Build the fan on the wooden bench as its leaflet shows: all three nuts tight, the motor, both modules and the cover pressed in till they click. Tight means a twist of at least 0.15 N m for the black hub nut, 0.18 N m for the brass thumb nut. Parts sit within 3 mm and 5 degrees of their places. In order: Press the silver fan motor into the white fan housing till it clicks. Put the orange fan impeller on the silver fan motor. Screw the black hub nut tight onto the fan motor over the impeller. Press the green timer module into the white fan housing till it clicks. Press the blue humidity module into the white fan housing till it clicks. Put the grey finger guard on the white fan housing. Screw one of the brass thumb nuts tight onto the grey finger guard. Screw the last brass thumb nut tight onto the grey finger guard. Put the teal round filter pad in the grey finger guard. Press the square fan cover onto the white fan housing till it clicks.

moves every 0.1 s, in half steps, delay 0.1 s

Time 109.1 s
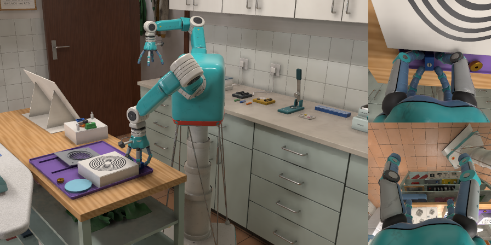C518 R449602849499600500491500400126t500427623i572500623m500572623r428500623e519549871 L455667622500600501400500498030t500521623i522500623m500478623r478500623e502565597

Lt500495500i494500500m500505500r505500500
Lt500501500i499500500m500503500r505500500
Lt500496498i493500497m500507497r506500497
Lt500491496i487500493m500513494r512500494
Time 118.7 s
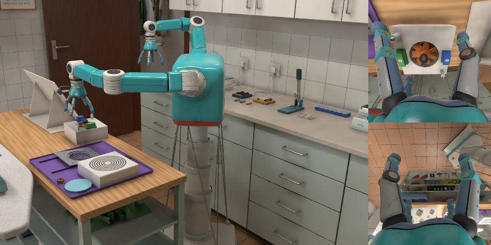C518 R449602849499600500491500400126t500427623i572500623m500572623r428500623e519549871 L370640715498600501401498516126t500572623i591500613m500428624r406500611e425592666

L504496496t500495500i505500495m500504499
L506498479500494500500t500487500m500511499
L509498461500486500500t500488500m500511499
L514498445502480500500t500490500m500511500
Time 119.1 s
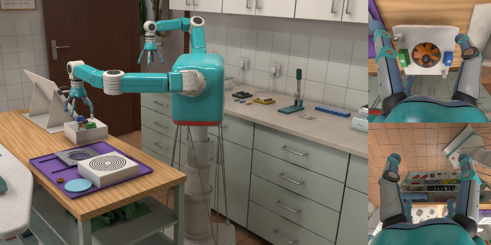C518 R449602849499600500491500400126t500427623i572500623m500572623r428500623e519549871 L371640712498600501401498513114t500564623i592500612m500436623r404500608e425592664

L517500433502476500500t500494500m500512500
L520502416500470498500t500495500m500512500
L523500404500464498500t500495500m500512500
L524500398500462500500t500494500m500512498
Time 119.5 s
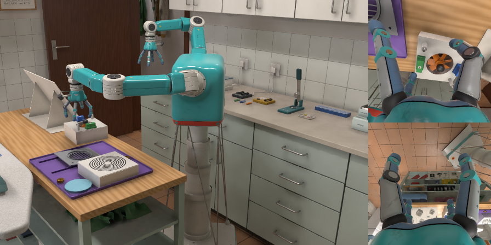C518 R449602849500600500491500400126t500427623i572500623m500572623r428500623e519549871 L375641692499600501401499488089t500554623i592500612m500451623r404500608e429593643

L524502396500464500500t500493500m500512494
L524508398500464498500t500492500m500512491
L524514400500462498500t500492499m500512490
L523524402500464498500t500492497m500511494
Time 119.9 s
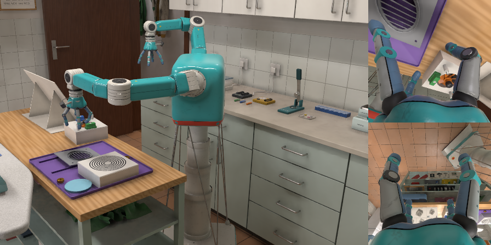C518 R449602849500600500491500400126t500427623i572500623m500572623r428500623e519549871 L380644670499600501408499461064t500545623i592500612m500467614r404500608e438594626

L521530406500464498500t500491494m500511497
L520530414500468500500t500489491m500509499
L517524429500472500500t500489491
L512516451500480500500t500490494
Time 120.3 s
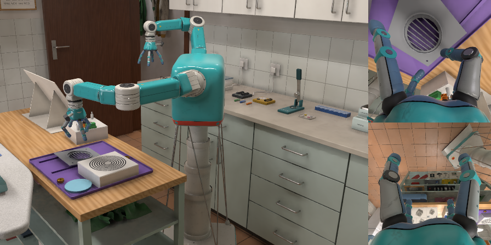C518 R449602849499600500491500400126t500427623i572500623m500572623r428500623e519549871 L384650651499600501421500439040t500531614i592500612m500478612r404500608e447595615

L508508469500488500500t500493497
L505502484t500494499
L504500494500498500500t500495500
L502498498t500501499m500502499
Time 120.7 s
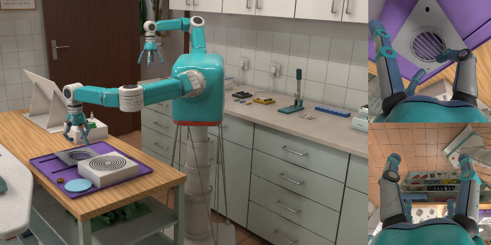C518 R449602849499600500491500400126t500427623i572500623m500572623r428500623e519549871 L385652646499600501424500435030t500523611i592500612m500479611r404500608e450596612

Lt500498500m500500499
Lm500499500
Lm500499500
hold
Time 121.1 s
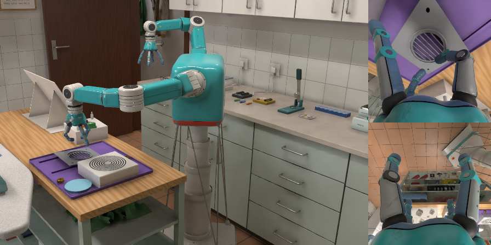C518 R449602849499600500491500400126t500427623i572500623m500572623r428500623e519549871 L385652646499600501424500435029t500521611i592500612m500479611r404500608e450596612

hold
Li502500498
hold
Li504500496
L502500500
L506518500494500504500
L510538499491502509500
